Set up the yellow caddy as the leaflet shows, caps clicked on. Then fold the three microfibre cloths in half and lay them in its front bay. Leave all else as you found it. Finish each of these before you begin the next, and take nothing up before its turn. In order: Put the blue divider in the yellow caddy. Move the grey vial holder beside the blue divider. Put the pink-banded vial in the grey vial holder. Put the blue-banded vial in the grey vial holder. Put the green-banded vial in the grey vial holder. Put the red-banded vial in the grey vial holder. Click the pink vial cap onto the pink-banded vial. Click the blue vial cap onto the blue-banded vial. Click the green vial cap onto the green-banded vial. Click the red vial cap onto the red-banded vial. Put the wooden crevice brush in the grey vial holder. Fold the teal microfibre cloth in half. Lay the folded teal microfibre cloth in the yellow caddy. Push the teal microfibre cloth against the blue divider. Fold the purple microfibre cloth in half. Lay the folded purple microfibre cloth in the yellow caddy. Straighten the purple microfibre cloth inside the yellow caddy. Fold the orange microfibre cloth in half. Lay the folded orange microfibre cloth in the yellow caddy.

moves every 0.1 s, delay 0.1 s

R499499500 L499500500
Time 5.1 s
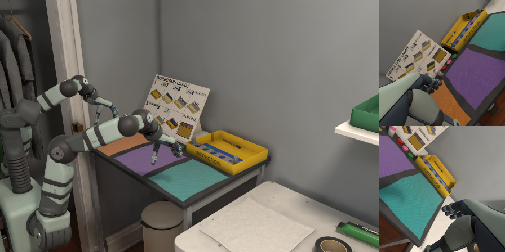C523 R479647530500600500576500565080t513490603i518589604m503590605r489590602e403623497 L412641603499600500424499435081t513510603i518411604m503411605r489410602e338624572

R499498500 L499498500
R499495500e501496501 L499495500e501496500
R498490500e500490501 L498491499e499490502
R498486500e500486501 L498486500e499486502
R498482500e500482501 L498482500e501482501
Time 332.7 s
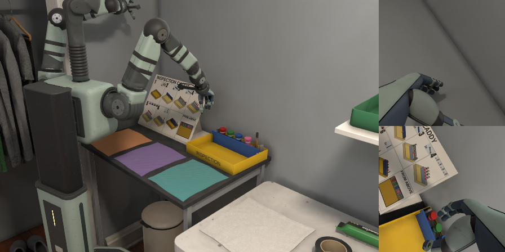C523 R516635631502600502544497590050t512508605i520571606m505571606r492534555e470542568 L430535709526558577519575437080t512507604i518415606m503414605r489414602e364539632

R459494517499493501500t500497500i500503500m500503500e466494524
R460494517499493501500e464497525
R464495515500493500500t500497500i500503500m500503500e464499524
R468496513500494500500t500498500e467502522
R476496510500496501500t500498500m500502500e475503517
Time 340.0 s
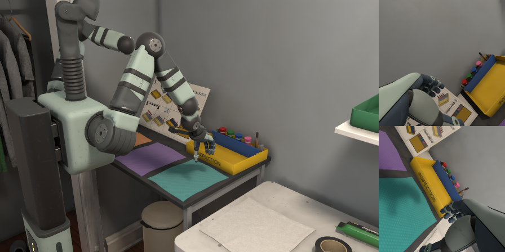C523 R513657554500600501555499583067t513500605i517582605m503579605r489579602e471549523 L482608609516598511422519440063t513498605i518422606m503422605r489422602e392546605

R499511500t500506500i500497500m500498500r500498500 L502533488495508509500t500496500i500503500m500502500r500502500
R499511499t500501500 L502535487495507509500t500502500i500499500m500501500
R499511499t500501500i500499500m500499500r500498500 L502535485496506507500t500499500i500502500m500503500r500502500e521514508
R499511499499500499500t500504500i500497500m500498500 L503535483i500500499m500501500
R499511499t500501500m500498500 L503536481t500493500i500504500m500502500r500502500
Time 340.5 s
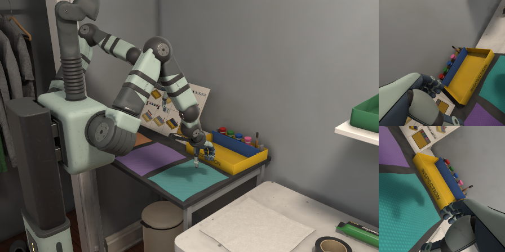C523 R513664554500600501555499583061t513504605i517578605m503577605r489576602e476553526 L483627601500600500413501451063t513499605i518422606m503424605r489424602e401552609

R499511499500500500500t500501500i500499500m500499500 L502537480t500501500i500500499m500502500
R499512499t500505500i500497500m500498500r500498500 L502537479t500499499i500503500m500503500r500502500
R500512500t500499500 L503537480t500501500i500501500m500501500
R499511500t500503500r500498500 L503538480t500494500i500504501m500501500r500502500
R499511500t500498500i500498500m500499500 L503538481t500499500i500503500m500502500
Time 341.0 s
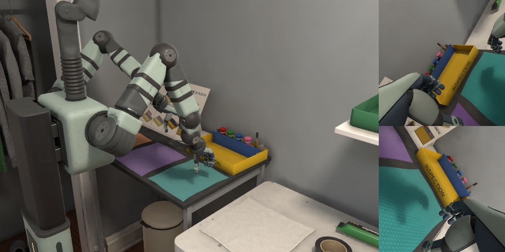C523 R513670554500600500555500583054t513508605i517574605m504574605r490574602e481558528 L485648591500600500412500452057t513496605i518426605m503427605r490427602e416559606

R499511500t500499500i501500500r500498500 L502538483500501500500t500497500i500503500r500502500e529524492
R499511499t500504500i500497500m500498500 L501538487i500501500e526527495
R498511500t500499500i500499500m500499500 L500538492t500501500
R498510500t500501500i500499500 L499535496t500501500
R499507500i500499500m500499500 L499529499t500493500i500505500m500502500
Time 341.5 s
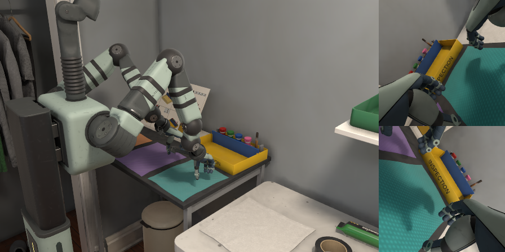C523 R513677554500600500555500583051t513508605i517571605m504572605r490572602e485563531 L487669583500600500412500453052t513493605i518429606m503429605r490429602e431571601

R499505500m500498500r500499500 L499522500t501485498i500509499m500505499
R499503500 L498514500t500501500i500500499m500501500
L498506500t500503500i500498500m500501500r500502500
Lt499507500i500495500m500497500r500500501
R498499499 Lm500498500
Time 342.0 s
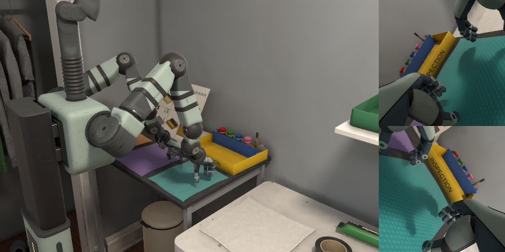C523 R513680554500600500555500583050t513508605i517571605m504571605r490571602e487565532 L487680582500600500412500452045t513489605i518432605m503431605r490429602e436578601

Lt500502500r500499500
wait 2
L499499500
hold
L500499500
hold
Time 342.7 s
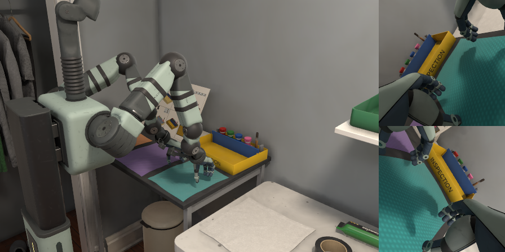C523 R513680554500600500555500583050t513508605i517571605m504571605r490571602e487565531 L487680582500600500412500452050t513492605i518430605m503429605r490429602e436578601

L499499500
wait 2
R499501500 L498501500
R499503500 L498503500
R499505500 L499506500
R499506500 L499508500
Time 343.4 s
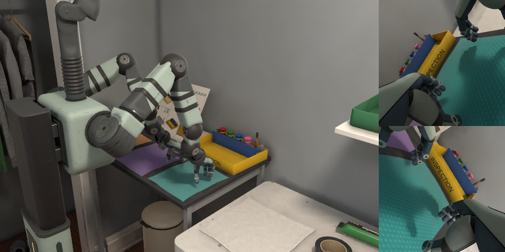C523 R513681554500600500555500583050t513508605i517571605m504571605r490571602e488566532 L487681583500600500412500452050t513492605i518430605m503429605r490429602e436579601

R499508500 L498510500
R498509499 L498511500
R498509499 L499511500
R498507500e501509507 L499509500
R499505500e500507507 L498506500
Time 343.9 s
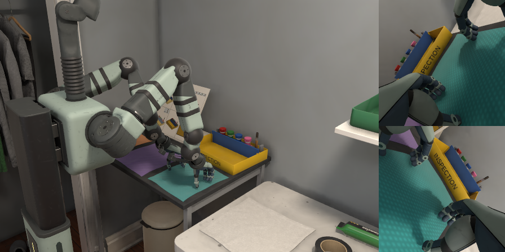C523 R513686554500600500556500583050t513508605i517571605m504571605r490571602e490570533 L487686583500600500412500452050t513492605i518430605m503429605r490429602e438583600

R499503500499499499500e501505504 L498504500
R499501500 L499502500501500499500
R499500499500500500500 L499500499
hold
hold
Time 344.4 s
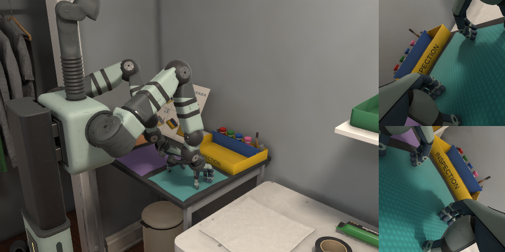C523 R513687554500600500555500584050t513508605i517571605m504571605r490571602e491572535 L487688583500600501412501452050t513492605i518430605m503429605r490429602e439585600

R498500500
L498501500
R499501500 L499502500
R499502500 L499503500
R499503500 L499503500
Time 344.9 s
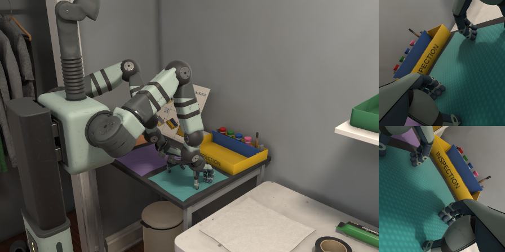C523 R513687554500600500555500584050t513508605i517571605m504571605r490571602e491572535 L487689583500600501412501452051t512493605i518430605m503429605r490429602e439585600

R499503500
Lt501499500
hold
Rt500501500i500498500m500499500r500498500 Lt500498500i500502500m500502500r500502500
Ri500499500r500496500 Lt500496500i500503500m500501500r500504500
Rt501508499i500495500m500498500r500494500 Lt501488499i500507500m500503500r500506500
R499502499t501516498i500491499m500496499 Lt501480497i500510499m500505499r500505500
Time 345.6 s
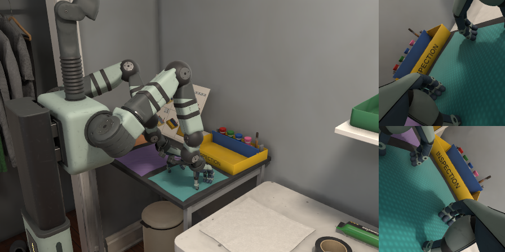C523 R513688554500600500555500583050t512508605i517570605m503570605r490570602e491573535 L487689583500600500412500452049t512493604i518431605m503430605r490430602e439585600

Rt501522497i500488499m500494499r500497500 Lt502477497i500511499m500507499r500504500
Rt501519497i500487499m500492500r500496500 Lt502479497i500509499m500508499r500505500
Rt501515497i500487499m500492500r500494500 Lt502483497i500507499m500507500r500506500
Ri500488498m500493499r500493500 Lt500493499m500506500r500507500
Rt499486503i500500501m500501501r500501500 L497502499t499501501i500503500m500505500r500507500
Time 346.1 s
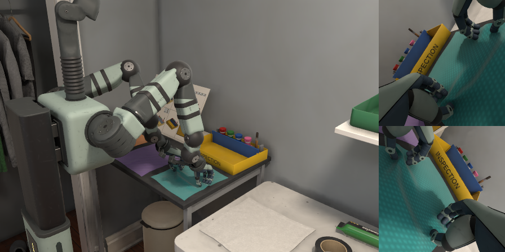C523 R513688555501600501555499583020t514529602i518563605m503562604r490562602e491573535 L487689583501600501412501452016t514470602i518444604m504438604r490438602e439586600

R498499499500500500500 L498499499500500500500t499505502i500501501r500506500
Ri500504501
Lt500501500i500502500m500504500r500503500
Lt500499500r500503500
Rt500497500 Lt500498500m500503501
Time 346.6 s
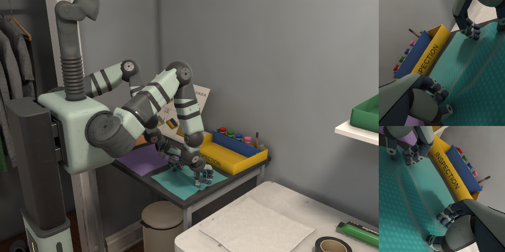C523 R513688554500600501555499583032t513517604i518562606m503563605r490563602e491573535 L487689583501600501412501452014t513472603i518447604m504443604r490447602e439585600

Lt500499500i500502500m500502500r500502500
Ri500502500m500501500 Lt500501500i500501500m500501500
Ri500502500 Lt499507501i500496501m500499500r500499500
L499500500t499510502i500492501m500495501r500493500
Lt499512502i500487501m500491501r500488500
Lt500512501i500486500m500490500
Lt500512501i500489500m500491500r500493500
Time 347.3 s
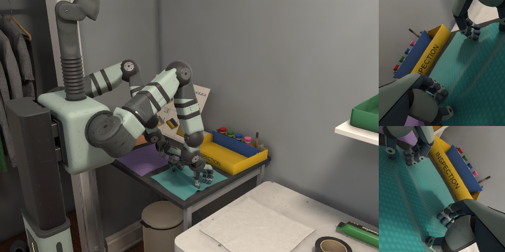C523 R513688554500600501555499583035t513515604i518564606m503563605r490563602e491573535 L487689583501600501412501452022t513476604i518442605m504441605r490443602e439585600

Lt500511500i500498500m500496500
Ri500501499 Lt500509500i500503500m500501500
Lt500508500m500503500
Rt500499501 Li500503500
Ri500499501 Lm500502500
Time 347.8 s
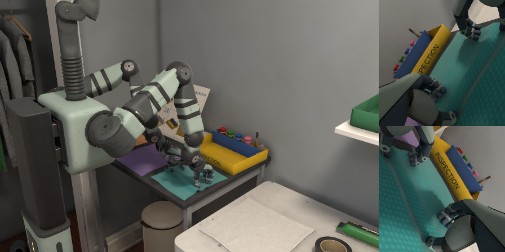C523 R513688554500600501555499583036t513515604i518564605m503563605r490563602e491573535 L487689583501600501412501452038t513486604i518436605m504435605r490436602e439585600

Ri500499501 Lt500505501
Lt500504501
hold
R499501500 L498502499t500503501
R499502500t500499500 L498503499
hold
R499503499 Lt500502500
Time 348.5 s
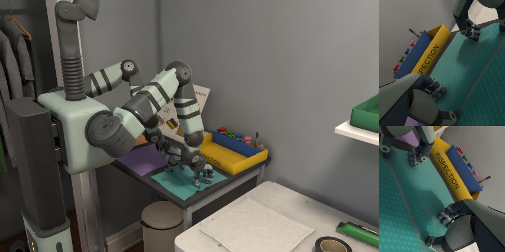C523 R513688554500600501555499583035t512515605i518563606m503563605r490563602e491573535 L487689583501600501412501452036t512486605i518437605m504437605r490436602e439585600

Rt501499499
Rt500504500i500496500m500497500r500497500 Lt500497500i500503500m500503500r500504500
Rt500505500i500494500m500495500r500496500 Lt500495500i500504500m500505500r500505500
Rr500496500 Li500504500r500505500
Rt500506500i500493500m500495500r500496500 Lt501495500i500504500m500505500r500505500
R500503500t500506499i500492499m500495500r500496500 Lt501495500i500504500m500505500r500505500
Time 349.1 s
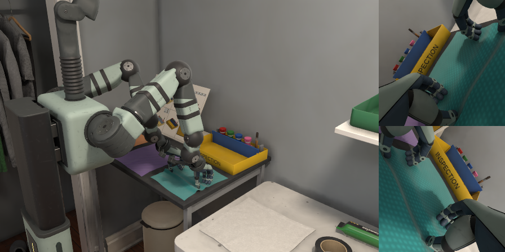C523 R513688554501600501555499583031t512516605i518561606m503559605r490559602e491573535 L487689582500600500412500452030t512484605i517441605m504441605r490441602e439585600

Rt500502499i500496499m500495500r500496500 Lt501494500i500504500m500505500r500505500
Rm500495500r500496500 L500503501i500505500m500505500r500505500
Ri500498499m500495500r500496500 Lt500498500i500505500m500505500r500505500
Rt500501500m500495500r500496500 Li500505500m500505500r500505500
Ri500499500m500497500r500496500 L500502501i500505500m500505500r500505500
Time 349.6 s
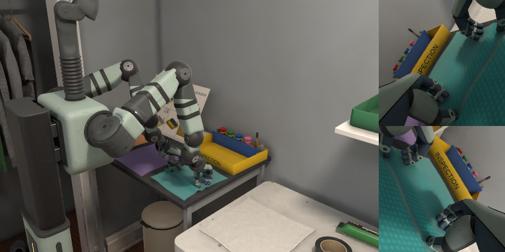C523 R513688555501600501555499583027t512516604i518559605m503553606r490553602e491573535 L487689582500600500412500452022t512483605i517448605m504449605r490449602e439585600

Rt501508499i500497499m500498499 Li500505500m500505500r500505500
Rt502517497i500492498m500496498 Li500505500m500505500r500505500
Rt502522494i500489497m500494497 L499503500i500505500m500505500r500505500
Rt502521495m500494498r500499500 Li500506500m500505500r500506500
Rt501514496i500494499m500495499r500498500 Li500506499m500505499r500506500
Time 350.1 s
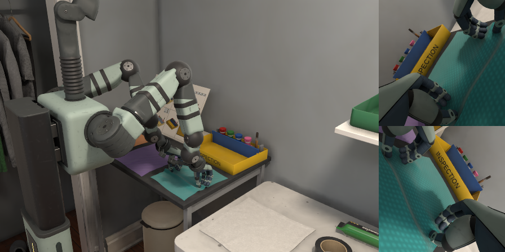C523 R513688554501600501555499584005t514531602i518549603m503548603r490550602e491573535 L487689582500600500412501452016t512484605i518454606m504456606r489456602e439585600

R499501500t500507498i499496499m500496499r500497500 Li500506498m500505499
R499502500t500506498i499496499m500495499r500496500 Lt501489498i500503499m500501499
Rt500507498i500496499m500494499r500496500 L499502501t501481496i499505498m500502499
Lt502475494i499508497m500503498
R499503499t500507497i500496499m501494499r500497500 L501502501t502476493i499509496m500504498
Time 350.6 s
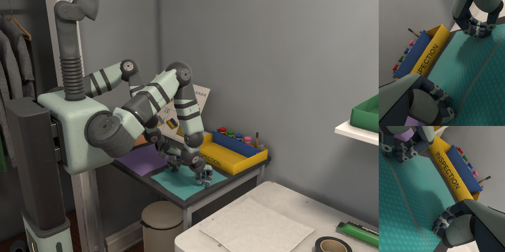C523 R513688555501600501555498584000t515537601i517545602m503545603r490545602e492574535 L487689583500600500412500452000t513474604i517462604m504461604r490462602e439585600

Rt500507497m501495499 L500501499m500504498
Ri499495499r500498500 L499502500t502486495i499509496m501504499
Rm500496500 L499502500t503486495m501504499
Ri500494498m500496499r500499500 Lt503485495i499509495
Rt501507498i500493498m500496499r500499500 L500503500i498510495
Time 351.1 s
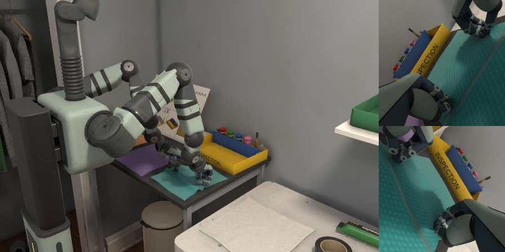C523 R513688555501600502555498584000t514538600i517546603m503542604r490542602e492574535 L487689583501600501412501452000t512468602i518463604m504465603r490462602e439586600

Rr500498500
R500500500500500500500t499493504i500505502m500501502r500498500 L500500500t503485494
Rt499496504m500498502r500497500
Lm500503498
Rt499501501r500498500
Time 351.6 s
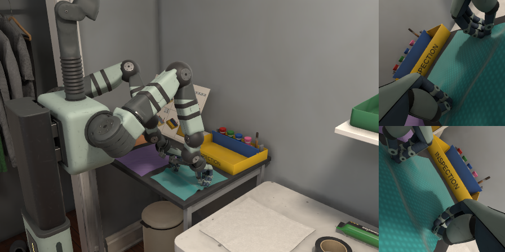C523 R514688555501600502555498583000t513536604i517548605m503539605r490540602e492573535 L487689583500600501412501452000t512467603i517463604m504465604r490462602e439586600

Rt499503500
R499501499t499498501i500496500m500509500r500507500 Lt503486495
R499500499t499495500m500511500r500510501 L499498500t502489497i499505498m499500500r500498500
R499498499i500495500m500510500r500507500 L499496500t501496500i500495501m498493501r500494500
R499495499t499492499i500498499r500505500 L499494499t500502501i500492501m499488502r500492500
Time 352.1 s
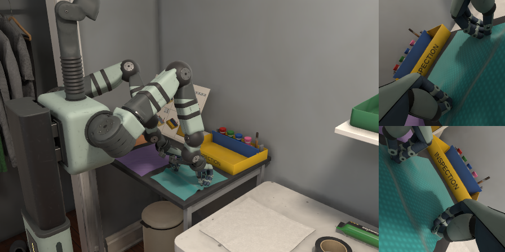C523 R514688555501600502555498583000t513535604i517548606m503546605r490545602e491573535 L487689583501600501412501452000t512467603i517462604m505464604r490461602e439585600

R499492499t499496500m500501500 L499491499t500501501i501491502m500491501
R498491499t500495500i500505500m500502500r500505500 L498490500t501504501i500495500m500491501r500493500
R498491500501501501500t500498500 L498492500499499499500t501500501i500494500m499498500r500498500
R498494500501503502500t500495500i500507500m500505500r500506500 L499495500498497498500t501503500i500492500m499496500r500496500
R499498499502505502500t500499500i500503500m500502500r500502500 L500498500497495498500t501500500i500495500m499500500r500500499
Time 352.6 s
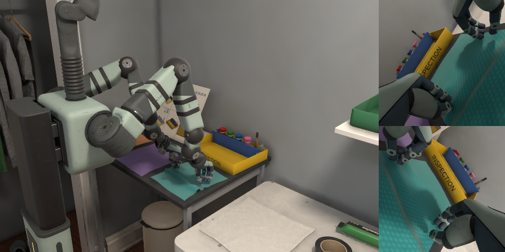C523 R514684555500600502556498583010t512528604i517550605m503551605r490551602e490570533 L487685582501600500413501451003t512469605i517456606m503452605r490452602e438582600

R499499499502505502500t500496500i500505500m500504500r500504500 L500499500497495498500t500504500i500494500m500497500r500497500
R499499499502505503500t500498500i500502500m500502500r500502500 L499499500497495498500t500502500i500498500m500499500r500499500
R498499499503505503500t500495500i500505500m500505500r500505500 L498499499497495497500t500505500i500496500m500495500r500495500
R498499499503505502500t500498500i500502500m500502500r500502500 L498499499497495497500t500501500i500499500m500499500r500498500
R498500498502505502500t501495500i500505500m500505500r500504500 L499499500497495498500t500504500i500496500m500496500r500496500
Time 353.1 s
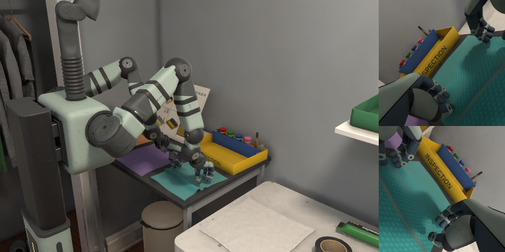C523 R513683555495600507564498577021t512523604i517556605m503556605r490557602e491569532 L487684582506600494418502443013t513473604i517448606m503448605r490448602e438583601

R498500498502505503500t501498500i500502500m500502500r500502500 L499499500497495498500t500501500i500499500m500499500r500499500
R498499499502505503500t500495500i500505500m500505500r500505500 L499500500497495497500t500505500i500495500m500495500r500496500
R499499499502505503500t500498500i500502500m500502500r500502500 L498500500498495497500t500501500i500499500m500499500r500499500
R499499499502505502500t500495500i500504500m500505500r500505500 L498499500498496498500t500504500i500496500m500496500r500496500
R498499499502504501500t500498500i500501500m500502500r500502500 L499499499498496499500t500501500i500499500m500499500r500498500
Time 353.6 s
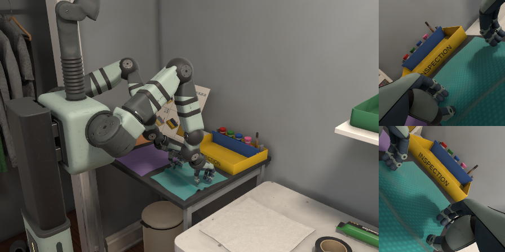C523 R513683554491599511571499570030t513518604i517561605m503561605r490561602e492569531 L487684582511599490424502436020t513477604i517445606m503445605r489444602e438584601

R498499499502503501500t500495500i500504500m500504500r500505500 L499499500498497499500t500505500i500496500m500495500r500495500
R498499500501502501500t500493500i500507500m500506500r500506500 L499499500499498499500t500507500i500493500m500493500r500493500
R499499500t500490500i500510500m500509500r500509500 Lt500510500i500490500m500490500r500491500
Rt500489500i500511500m500511500r500511500 Lt500511500i500489500m500489500r500489500
Rt500488500i500511500m500512500r500511500 Lt500512500i500489500m500489500r500489500
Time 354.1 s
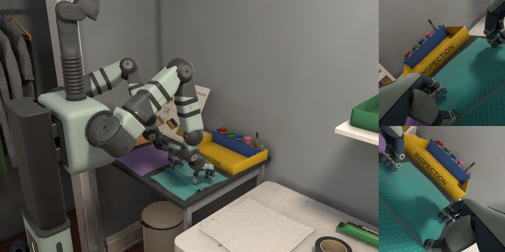C523 R513683554490599513574499567048t512509604i517570605m503570605r489571602e492569530 L488684582513599489426502432038t512485604i517435606m503435605r489435602e438584601

Rt500488500i500511500m500512500r500511500 Lt500512500i500489500m500489500r500489500
Rt500488500i500511500m500511500r500511500 Lt500512500i500489500m500489500r500489500
Rt500490499m500510500r500510500 Lt500512500i500489500m500489500r500490500
Ri500506499 Lt500511499i500489499m500489500r500491500
Lt500508498i500492498m500491499r500491500
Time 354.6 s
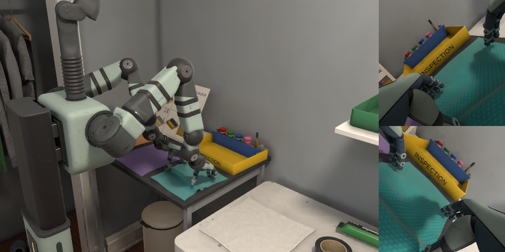C523 R513683554490599514574498567080t512491604i518587605m503588605r489588603e492569530 L488684582513599489426502432074t512504605i518417606m503418606r489418602e438584601

Lm501494500
Rr500501500
Lm500499500
hold
hold
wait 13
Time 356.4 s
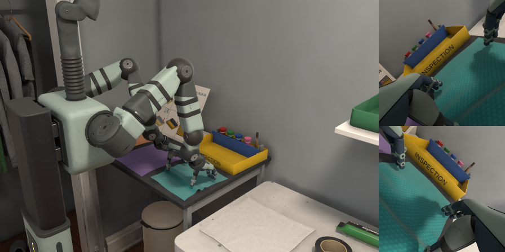C523 R513683554490599513574498567080t512490603i518588605m503589605r489590602e492569530 L488684582513599489426502432081t512510603i517413605m503410605r489410602e438584601

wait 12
R498501500 L498501500
R498502500 L498503500
R499504500 L498505499
R499505500 L499506499
R499505500501500500500 L499506500499500499500
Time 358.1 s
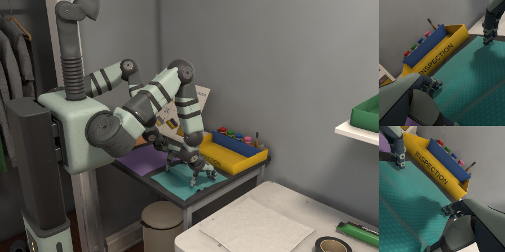C523 R513685554490599513574498567080t512490603i518588605m503589605r489590602e493570530 L487686582513599489426502432081t512510603i517412605m503410605r489410602e438585601

R499505500 L498506500
R498504499 L498505500
R498502500 L499503500
hold
R499500500
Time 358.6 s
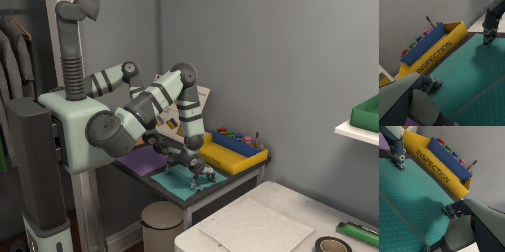C523 R513687554490598514574498567080t512490603i518588605m503589605r489590602e495573531 L487689582514598488426502432081t512510603i517412605m503410605r489410602e439588601

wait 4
R498500500 L499501499
R498501500 L499502499
R499502500 L499503499
R499503500
L499503500m501500501
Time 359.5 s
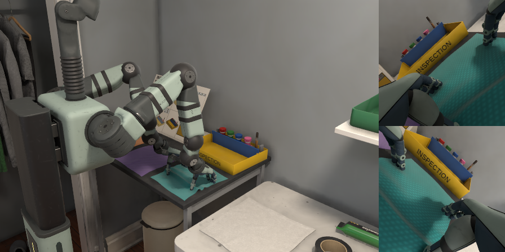C523 R512688554490598515574498567080t512490603i518588605m503590605r489590602e495574531 L487689582514598488426503432081t512510603i517412605m503410605r489410602e440588601

hold
R499503500 Lt501501500
Lm501500501
Rt501500500m501500501 Lt501500500
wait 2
Lt500499500
Lt500498500
Lt500497501
Lt500497501
Lt501496501
Lt501495501
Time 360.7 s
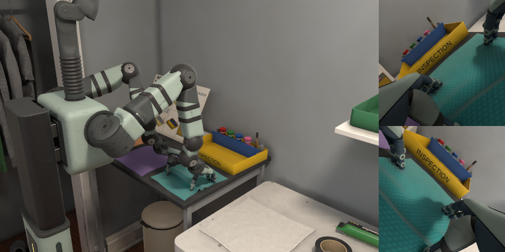C523 R512688554491598515574496567080t513489603i518588605m504590605r489590602e496574531 L487689582514598489427503432081t513509603i517412605m503410605r489410602e440588601

Rm500499500
R499503501499499502500
Lt500499500
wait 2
Rm501499501 Lt499499500
hold
Rt500501500
hold
Rm501499502
Rt500501500
Rt500502500
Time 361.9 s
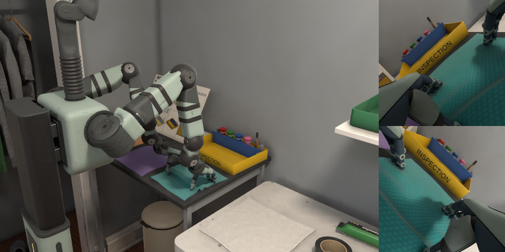C523 R513688554491598515574497567080t513490603i518588605m503590605r489590602e496574531 L487689582515598489427503432081t513507603i517412605m503410605r489410602e440588601

R498503500t500500501
Rt500499500
hold
hold
Rm501498500
Lt499499500
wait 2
Lm500499500
Lt499499501
hold
Lt499499500
Rm501497501 Lm501499500
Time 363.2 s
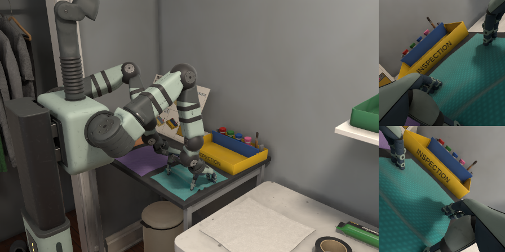C523 R513688554490598515574497567080t513490603i518588605m503590605r489590602e496574531 L487689582514598489427503432081t513507604i517412605m503411605r489410602e440588601

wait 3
Lt499498500
hold
Lt499498501
hold
Lm501500501
Rm501496501 Lt499499500
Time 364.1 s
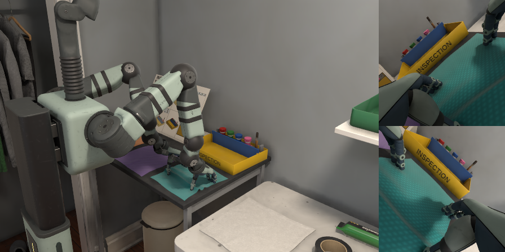C523 R513688554490598515574497567080t513489603i518588605m503590605r489590602e496574531 L487689582514598488427503432081t513507603i517412605m503410605r489410602e440588601

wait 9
Rm500496502
hold
hold
hold
hold
hold
hold
hold
Rm501497500
Lm502499500
hold
hold
L499503499m501499501
hold
hold
hold
hold
hold
hold
Rm501496502
hold
hold
hold
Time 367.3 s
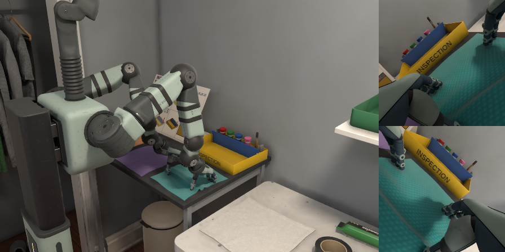C523 R513688554491598515574497567080t513489603i518588605m504589606r489590602e496574531 L487689582514598489427503432081t513507603i517412605m503410605r489410602e440588601

Lm500499500
hold
hold
Rm500497501 Lt500499500
hold
hold
Lm501500500
hold
Rm501497500
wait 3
Rm500497501
hold
R498501499t499500500 L499502499
R498500499 L499500499
R498499500 L499498499
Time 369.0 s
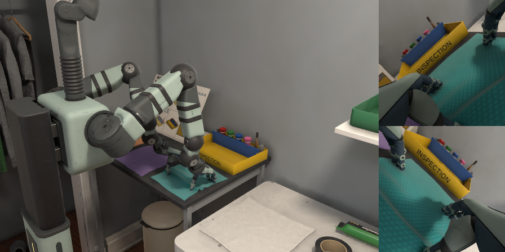C523 R513688554490598515574497568080t513489603i518588605m503590605r489590602e496574531 L487689582514598488427503432081t513507603i517412605m503410605r489410602e440588601

R498497500 L499496500499501501500t500501501
R498495499499500501500 L499494500t500503501
R498493499499500501500m500500501 L498492500500500501500t500501501i500501500m500503500r500502500
R498493500m500502500 L499492500500500501500t500501500
R499494500t500508502i500497501m500498500r500497500 L500494500t500494501i500502501m499503500r500502500
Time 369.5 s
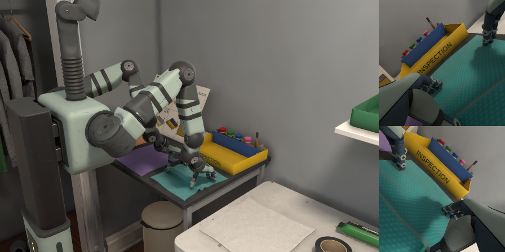C523 R512685554489598514574499568080t512489603i518588605m503588606r489590602e494572530 L487686582512598488426501433081t513509604i517414605m504411605r489411602e439586601

R500495501t500510502i500494501m500494499r500493500 L502497501t500491501i500503500m499505500r500504500
R500496502t500512501i500491500m500491499r500491500 L503498502t500489500i500506499m499507500r500507500
R500498502t500511500i500491500m500490500r500490500 L502499502t500489499i500509499m500510500r500510500
R500499502t500510500i500494499m500489500r500489500 L501499501t499490499i500509499m500511500r500511500
Rt500505500i500494499m500489500r500489500 Lt499496500i500504500m500511500r500511500
